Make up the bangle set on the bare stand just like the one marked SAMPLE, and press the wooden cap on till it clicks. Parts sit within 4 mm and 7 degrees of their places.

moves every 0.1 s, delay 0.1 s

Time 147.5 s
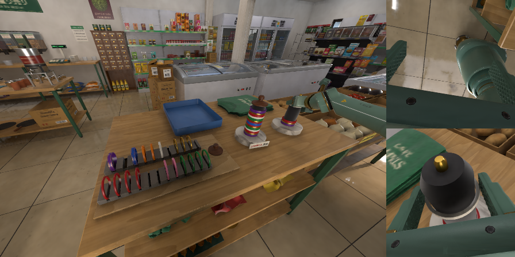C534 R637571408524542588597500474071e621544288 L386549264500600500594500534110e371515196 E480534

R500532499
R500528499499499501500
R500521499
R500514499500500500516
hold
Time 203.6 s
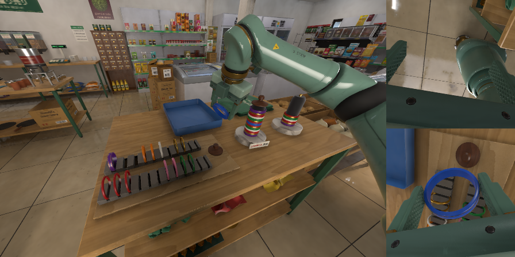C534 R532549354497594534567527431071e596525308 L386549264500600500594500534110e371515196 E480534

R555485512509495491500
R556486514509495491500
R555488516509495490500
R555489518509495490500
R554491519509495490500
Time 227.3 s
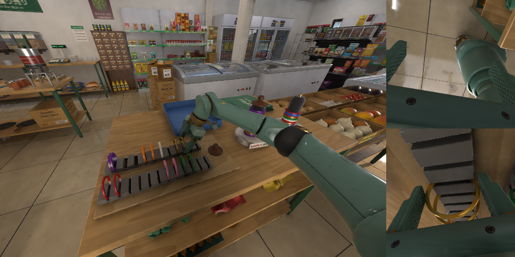C534 R489595358457590496535513407071e570558318 L386549265500600500594500534110e371515196 E480534

R500485500500500500490
R501474498
R503465495
R509456494502499499500
R517453494503498497500
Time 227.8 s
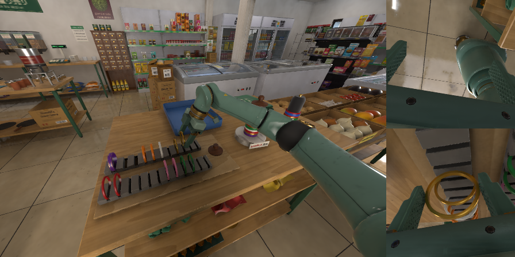C534 R490583357457590497535513407071e571550319 L386549265500600500594500534110e371515196 E480534

R529457496505496494500
R540464499508495491500
R547469501509495490500
R549471501509494490500
R549471502510494489500
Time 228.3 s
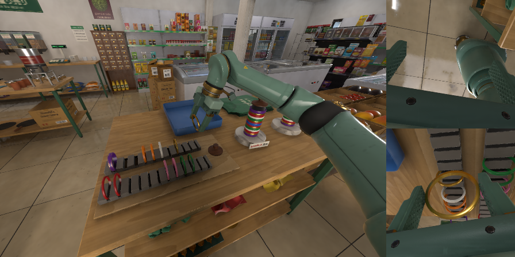C534 R509563356468595506544520412071e584535316 L386550265500600500594500534110e371515196 E480534

R549471502510494489500
R550471503510494489500
R551472504510494488500
R552474505510494488500
R552476507511494488500
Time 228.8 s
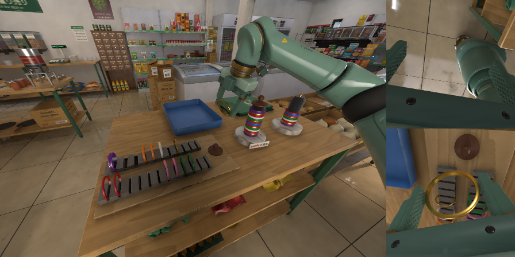C534 R535548357486597521557526422071e597524307 L386549265500600500594500534110e371515196 E480534

R552478510511494488500
R554480512511494488500
R554484514511494488500
R555486516512494487500
R555489519512494487500
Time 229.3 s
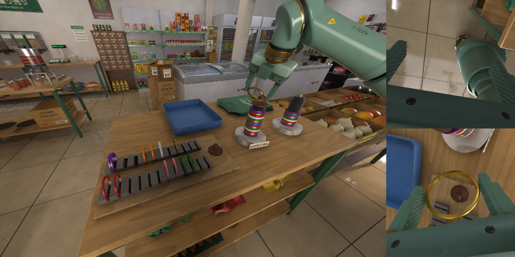C534 R563538363502592540571527435071e609521297 L386549265500600500594500534110e371515196 E480534

R553492521512493487500
R552496523512493487500
R553499525512494487500
R551503527512494488500
R549505528512493488500
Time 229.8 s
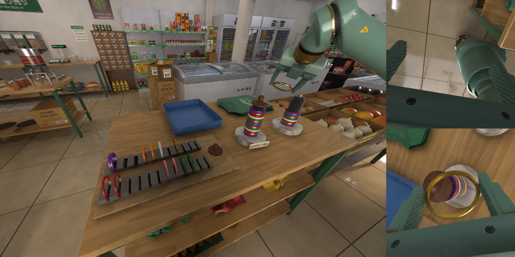C534 R590536375515579559584522450071e618528290 L386549265500600500594500534110e371515196 E480534

R548508530512494488500
R546511530512494489500
R544513531511494489500
R543514532511494489500
R542515532511494489500
